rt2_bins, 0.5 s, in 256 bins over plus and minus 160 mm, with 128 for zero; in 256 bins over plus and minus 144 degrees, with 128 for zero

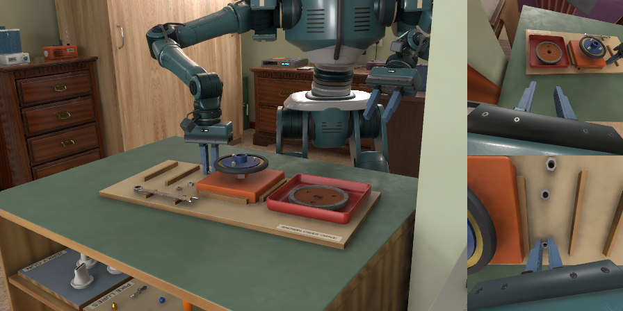R 438 -338 24, 0 0 -100, -19 -98 0, 12. L 444 57 158, 55 -45 -70, -64 -77 -1, 36. Base. Camera 1516 -156 396, -95 -11 -30, -10 99 -4

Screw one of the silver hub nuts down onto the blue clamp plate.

0 129 128 159 128 128 137 239 128 128 128 128 128 128 172 128 128 128
